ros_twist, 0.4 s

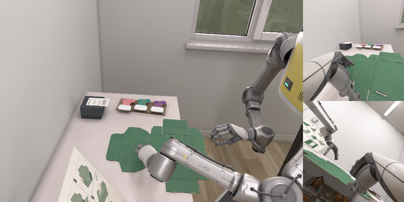R 378 -25 842, 80 0 -60, 60 0 80, 24, tips 15 30 134, 25 71 135, 7 70 136, -11 71 131. L 677 127 859, -23 -48 -85, -69 69 -21, 104, tips 9 10 133, 24 -108 136, 6 -112 135, -11 -113 131. Base. Camera 721 858 1598, -2 -85 -53, -100 -1 6

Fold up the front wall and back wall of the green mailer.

right_twist: {linear: {x: -0.007, y: 0.102, z: -0.063}, angular: {x: 0.02, y: -0.39, z: -0.01}}
right_gripper: {position: 0.024}
right_thumb: {thumb_x: 0.000, thumb_y: 0.000, thumb_z: 0.000}
right_index: {index_x: 0.000, index_y: 0.000, index_z: 0.000}
right_middle: {middle_x: 0.000, middle_y: 0.000, middle_z: 0.000}
right_ring: {ring_x: 0.000, ring_y: 0.000, ring_z: 0.000}
left_twist: {linear: {x: 0.000, y: 0.000, z: 0.000}, angular: {x: 0.00, y: 0.00, z: 0.00}}
left_gripper: {position: 0.104}
left_thumb: {thumb_x: 0.000, thumb_y: 0.000, thumb_z: 0.000}
left_index: {index_x: 0.000, index_y: 0.000, index_z: 0.000}
left_middle: {middle_x: 0.000, middle_y: 0.000, middle_z: 0.000}
left_ring: {ring_x: 0.000, ring_y: 0.000, ring_z: 0.000}
cmd_vel: {linear: {x: 0.000, y: 0.000}, angular: {z: 0.000}}
